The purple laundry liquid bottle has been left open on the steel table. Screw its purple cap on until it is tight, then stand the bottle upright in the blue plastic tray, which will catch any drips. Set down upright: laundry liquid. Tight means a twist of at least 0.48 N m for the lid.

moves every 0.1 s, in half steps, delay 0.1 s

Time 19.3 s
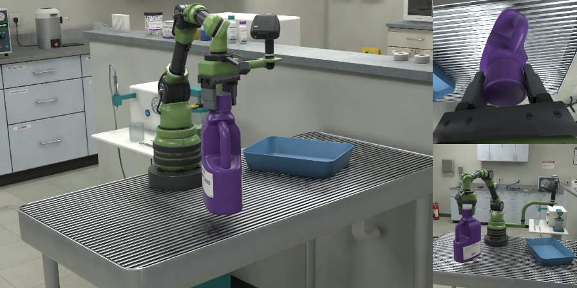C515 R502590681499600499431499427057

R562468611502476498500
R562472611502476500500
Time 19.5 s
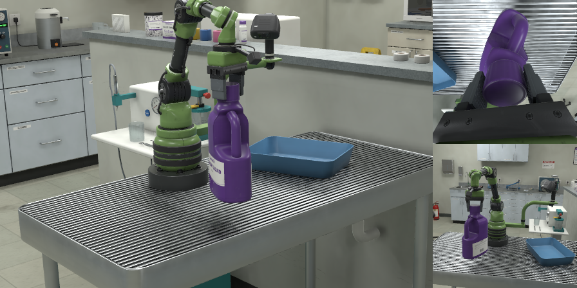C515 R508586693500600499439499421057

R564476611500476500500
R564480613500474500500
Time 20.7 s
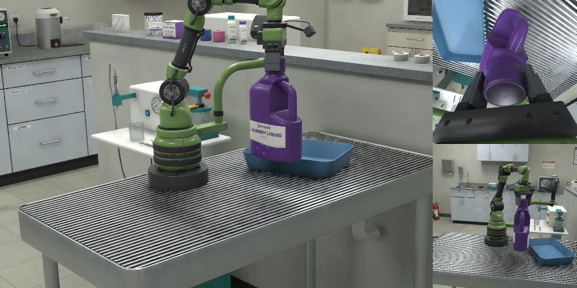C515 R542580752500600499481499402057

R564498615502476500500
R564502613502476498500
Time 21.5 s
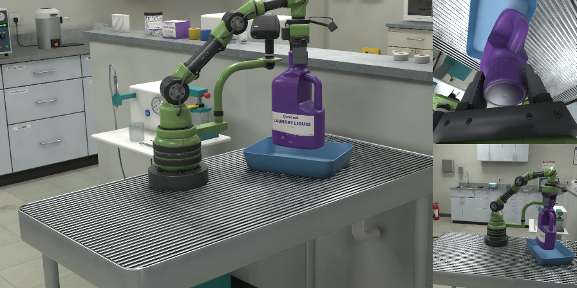C515 R559581783499600499503499400057

hold
R500498500
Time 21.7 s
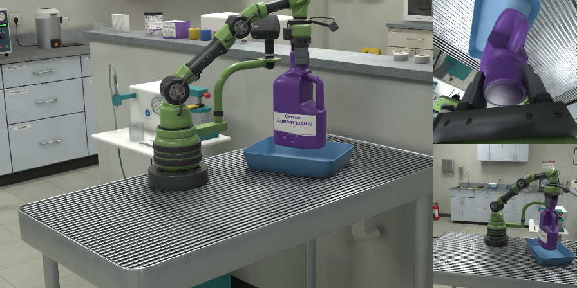C515 R560582785500600500505500400057

hold
R500498500
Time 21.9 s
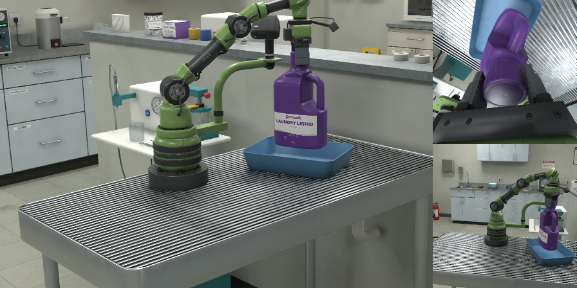C515 R560582785500600500505500400057

R500514500
R500532498
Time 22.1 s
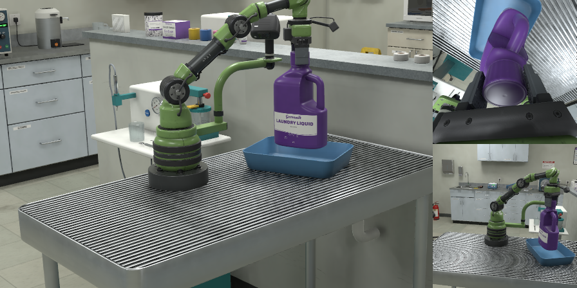C515 R561582785500600500505500400057

R498554500
R498570500
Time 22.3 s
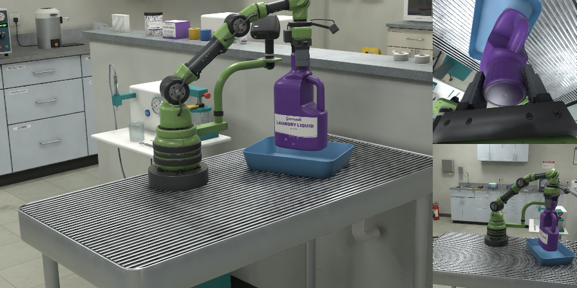C515 R561585785500600500505500400057

R498568500
R500556500
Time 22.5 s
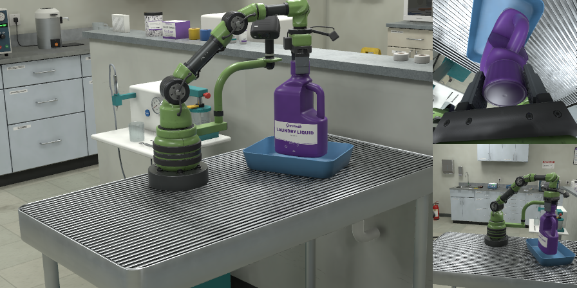C515 R561590785500600500505500400057

R500538500
R500526500
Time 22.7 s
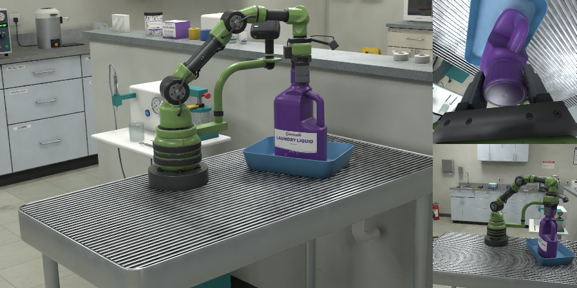C515 R561596785500600500505500400057

R498516500
hold
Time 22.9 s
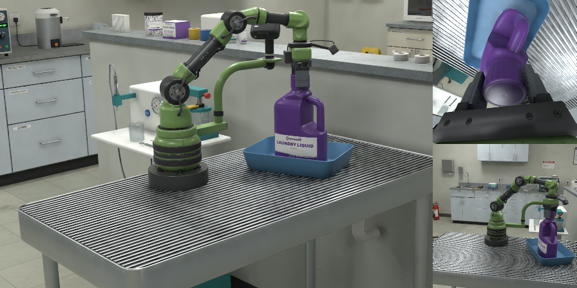C515 R561600785500600500505500400057

hold
R500502500
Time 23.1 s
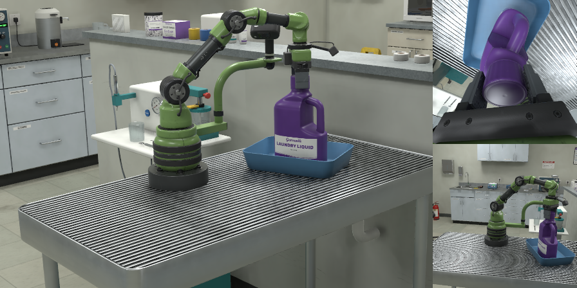C515 R560600785500600500505500400057

hold
R500504500500500502537
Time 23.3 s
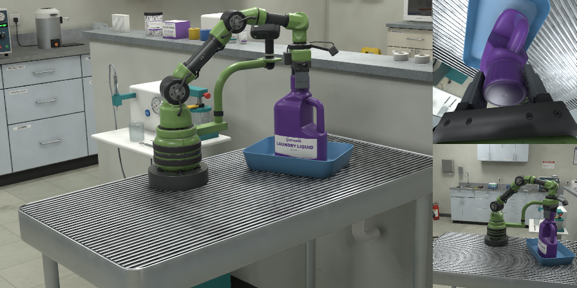C515 R560600785500600500505500400057

hold
hold
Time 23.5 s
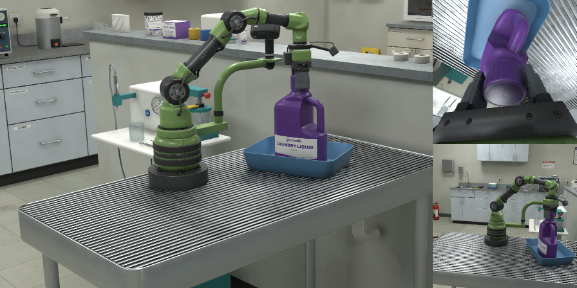C515 R561600785500600500505500400059

hold
hold
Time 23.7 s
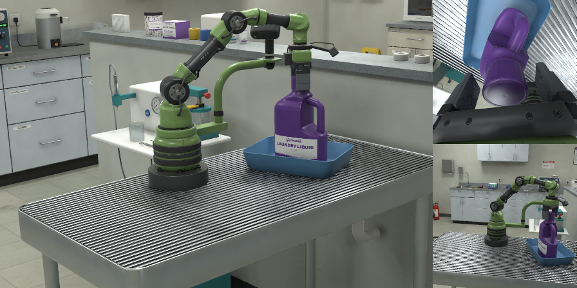C515 R560600785500600500505500400094

R500482500
R500458500
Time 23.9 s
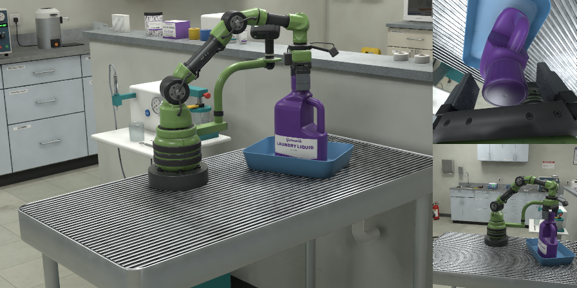C515 R560600785499600500505500400094

R500430500
R500414500
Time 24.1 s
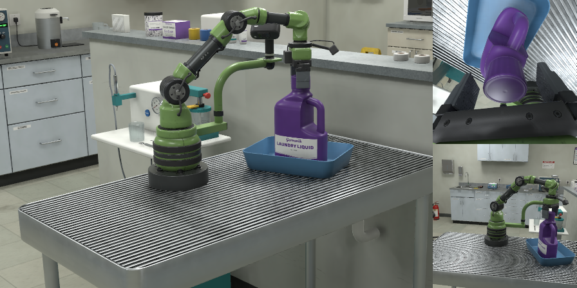C515 R560597785500600500505500400094

R498416500
R496430498
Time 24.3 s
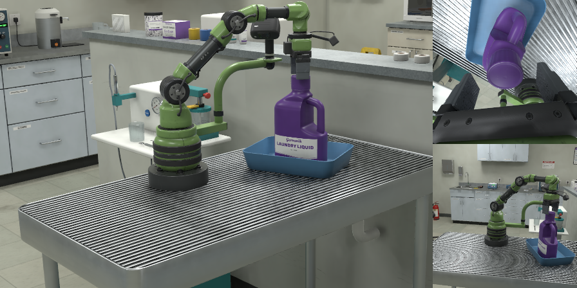C515 R560590785500600500505500400094

R498456500
R498478500
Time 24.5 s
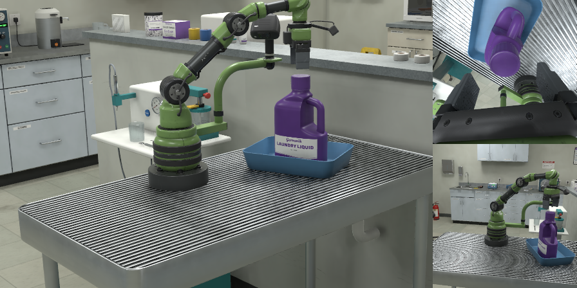C515 R560583785500600500505500400094

hold
hold
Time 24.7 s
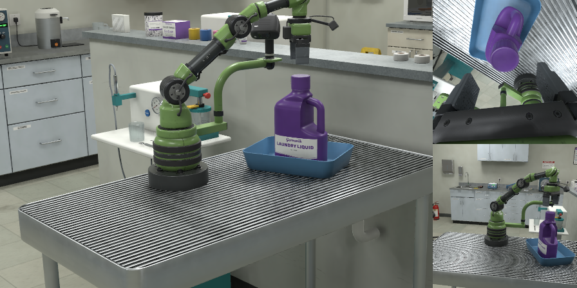C515 R560580785500600500505500400094

hold
hold
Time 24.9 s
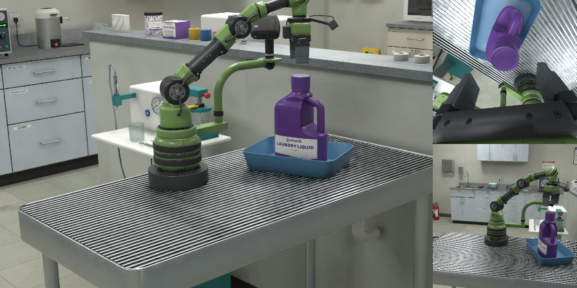C515 R560580785500600500505500400094

hold
hold
